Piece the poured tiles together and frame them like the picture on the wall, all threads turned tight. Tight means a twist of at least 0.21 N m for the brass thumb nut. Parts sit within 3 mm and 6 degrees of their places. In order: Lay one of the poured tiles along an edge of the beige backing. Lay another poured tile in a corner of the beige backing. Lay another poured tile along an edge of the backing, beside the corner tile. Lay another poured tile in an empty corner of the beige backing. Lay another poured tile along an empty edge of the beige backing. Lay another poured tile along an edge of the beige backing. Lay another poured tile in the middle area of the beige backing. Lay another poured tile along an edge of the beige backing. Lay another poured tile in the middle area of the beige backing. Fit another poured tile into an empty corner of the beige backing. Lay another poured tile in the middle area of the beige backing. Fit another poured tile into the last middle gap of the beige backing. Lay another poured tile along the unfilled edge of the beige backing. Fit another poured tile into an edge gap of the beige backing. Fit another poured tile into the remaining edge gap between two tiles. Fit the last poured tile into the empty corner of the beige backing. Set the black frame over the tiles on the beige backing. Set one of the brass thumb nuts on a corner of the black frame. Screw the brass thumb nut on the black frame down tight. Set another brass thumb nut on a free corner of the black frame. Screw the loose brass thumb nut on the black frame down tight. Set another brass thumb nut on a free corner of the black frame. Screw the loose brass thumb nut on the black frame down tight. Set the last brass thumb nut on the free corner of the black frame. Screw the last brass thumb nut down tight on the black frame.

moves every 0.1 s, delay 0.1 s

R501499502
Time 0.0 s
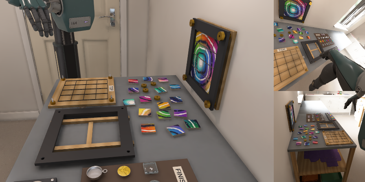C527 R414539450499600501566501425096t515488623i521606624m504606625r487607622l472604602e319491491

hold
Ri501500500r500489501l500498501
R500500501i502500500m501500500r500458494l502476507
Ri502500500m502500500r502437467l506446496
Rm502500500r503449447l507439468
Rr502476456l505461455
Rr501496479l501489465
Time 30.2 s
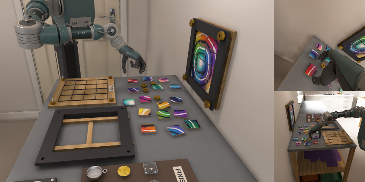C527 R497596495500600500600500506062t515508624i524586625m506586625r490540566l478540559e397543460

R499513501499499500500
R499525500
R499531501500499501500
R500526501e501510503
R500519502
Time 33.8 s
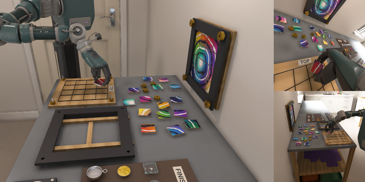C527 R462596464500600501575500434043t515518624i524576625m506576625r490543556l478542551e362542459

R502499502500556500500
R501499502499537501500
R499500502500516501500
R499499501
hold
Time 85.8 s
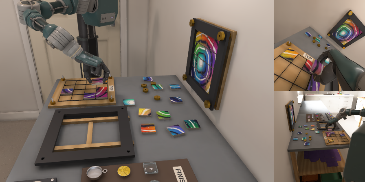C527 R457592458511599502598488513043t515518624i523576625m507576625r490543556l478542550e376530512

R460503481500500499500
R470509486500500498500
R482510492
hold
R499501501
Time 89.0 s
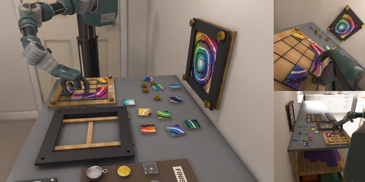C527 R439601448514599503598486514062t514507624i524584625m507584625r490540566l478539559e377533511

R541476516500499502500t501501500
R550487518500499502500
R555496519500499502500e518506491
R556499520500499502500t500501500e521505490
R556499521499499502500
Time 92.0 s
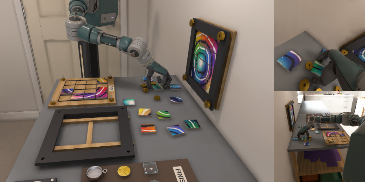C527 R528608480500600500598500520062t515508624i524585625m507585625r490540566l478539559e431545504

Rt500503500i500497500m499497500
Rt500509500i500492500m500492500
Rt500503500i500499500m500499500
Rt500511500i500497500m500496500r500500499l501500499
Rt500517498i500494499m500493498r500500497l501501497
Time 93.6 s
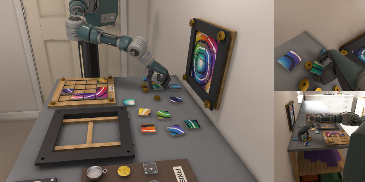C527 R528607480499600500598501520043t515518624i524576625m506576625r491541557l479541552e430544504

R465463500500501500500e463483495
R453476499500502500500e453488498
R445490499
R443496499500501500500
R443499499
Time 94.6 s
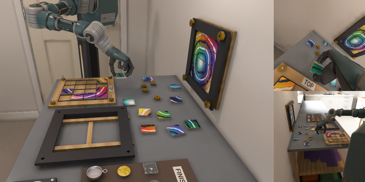C527 R481593477500600500599500517043t515518624i524576625m506576625r490542556l478542551e385532507

R444499499500501500500
R445500499
R453503500501501500500
R465509500
R480511500500501501500
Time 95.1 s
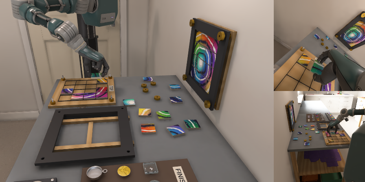C527 R454593476501600500599500515043t515518624i524576625m506576625r490542556l478542551e367524517

R492506500
R498501501
hold
hold
R500509502
R500518502
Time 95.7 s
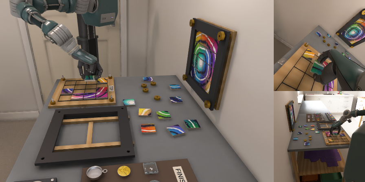C527 R448596475500600500599500514043t515518624i524576625m506576625r490542556l478542551e365523519

R500522502
R500517501
R500511502
R500506502t501512498i499494499m500494498r500501500
Rt500504500i500498500m500498500
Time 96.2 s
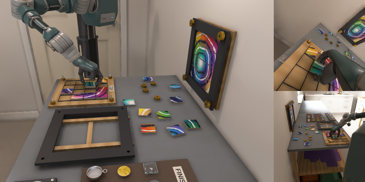C527 R448604476500600500599500514043t515518624i524576625m506576625r490542556l478542551e367524518

Rt500499500i500501500m500501500r500499500
Rt500499500i500501500m500501500r500499500
Rt500499500i500502500m500502500
Rt500498500i500503500m500502500
Rt500496500i500504500m500504500
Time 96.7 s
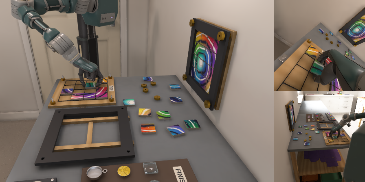C527 R448605476500600500599500514048t515516624i524578625m507578625r490541556l478542551e367525517

Rr500500501l500499501
Rr500499502l500498504
Rr500499506l500499503
Rt500499500r500499504l501499505
Rr500500503
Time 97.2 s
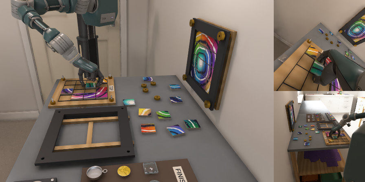C527 R448605476500600500599500514055t515512624i524582625m507582625r490540560l478540554e367525517

Rr500500502l501499504
Rr500500502
Rr500500502
Rr500500502l500500501
R500493501t500495500i500506500m500506500r500500502
R501482502t500489500i500511500m500511500r500500502
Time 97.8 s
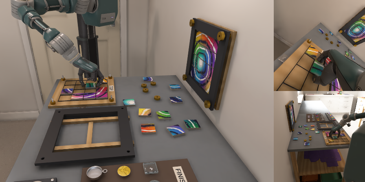C527 R448605476500600500599500514055t515511624i524582625m507582625r490540565l479539559e367525517

R510471502t500484500i500514500m500516500
R525466503t500485500i500516500m500517500
R541472503501501499500t500486498i500513499m500514500
R551485503
R556496504500501500500t500496499i500503499
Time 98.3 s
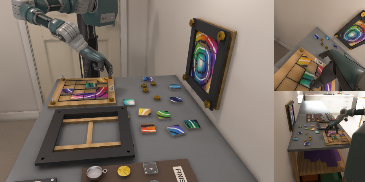C527 R459592476500600500599500513096t515490624i524604625m507604625r490540566l479539559e369525516

R558499504500501500500i500502499e539515478
R558499504e541512480
R558498504499501500500
R557499504499501500500
R557499504500502499500
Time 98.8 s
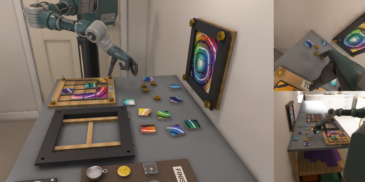C527 R488592478499600500599501512096t515488623i524602626m507606625r490540566l479539559e389533506

R557499504
R558499504
R558498504499501500500
R558499504e555502498
R556499504
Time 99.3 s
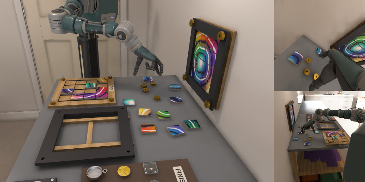C527 R518592480500600501600500510096t515488623i524601626m507606625r490540566l479539559e414537502

R554499503500501499500
R546502504500502499500
R534508503
R519510502499501500500
R508507502
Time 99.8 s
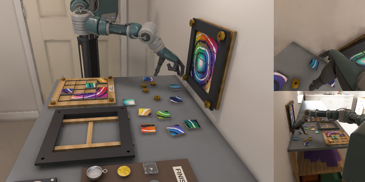C527 R541594481500600501600500508096t515488623i524601626m507606625r490540566l479539559e438539505

hold
hold
hold
hold
R502512501
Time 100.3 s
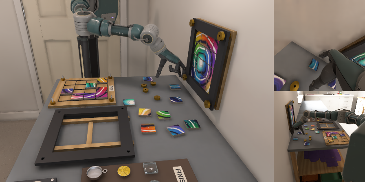C527 R542595481500600501600500507096t515488623i524601626m507606625r490540566l479539559e441540505

R505525500499499500500
R504532501
R502527501
R499518501
R499511502
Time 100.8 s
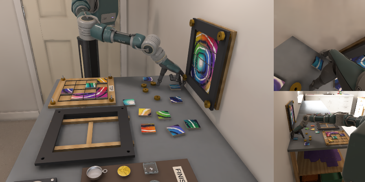C527 R543607481500600500600500508096t515488623i524601626m507606625r490540566l479539559e444545508

hold
hold
hold
Rt500505501i500497500m500494500
Rt500510501i500492500m500489500
Rt500511501i500492499m500488500
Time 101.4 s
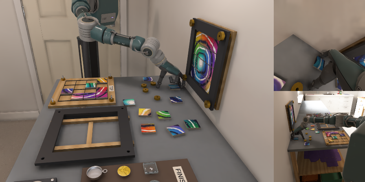C527 R543609481500600500600500508095t515491624i523598627m507604625r490540566l479539559e444547508

Rt500512500m500488500
Rt500505500m500495500
Rt500506500i500496500m500495500
Rt500505500
Rt500512500i500494500m500494500r500500498l500500498
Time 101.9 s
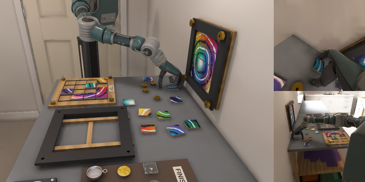C527 R543609481500600500600500508073t515502624i523590625m507591625r490540566l479539559e444546508

Rt501519500i500491500m499491500r500500497l501500497
Rt501515500i500493500
Rt501517499i500491500m500491499r500500497l501501497
R501501502t501515497i500490499m500491498r500500497
Rt501514497i500490499m500491499l500500498
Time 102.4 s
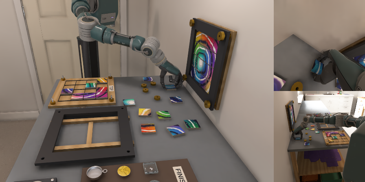C527 R543608481500600500600500508045t516519624i523579625m506580625r490540562l479540556e445546508

Rt500514497i499491499m500491499r500500497l500500498
Rt500515497i499491499l500500498
R499499502500500500500t501516497m500492499r500501497l500501498
Rl500501498
hold
Rr500501499l500501499
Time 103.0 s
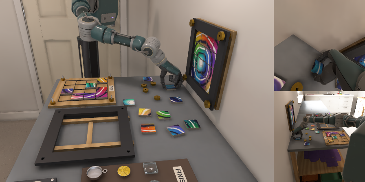C527 R543608481500600500600500508043t515519624i523577625m506578625r490541558l479541552e445546508

hold
Rt501511498i500495499m500495499
Rt500502500i500499500m500499500
Rt500499500i500501500m500501500r500499500l500499500
Rt500498500i500501500m500501500
Rt500498500i500502500m500502500
Rt500498500i500503500m500503500
R500499501t500492500i500507500m500507500r500500502l501500502
Rt500484500i500511500m500511500r500500504l500499503
Rt500476499i500515500m500515500r500499504l500499503
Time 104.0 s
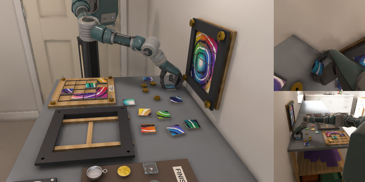C527 R543608481500600500600500508052t515515624i524582625m506583625r491540557l478540552e445546508

Rt500483501i500517500m500520500r500500506l500499505
Rt500486499m500521499
Rm500511499l501500504
Ri500504499m500502500r499500502
hold
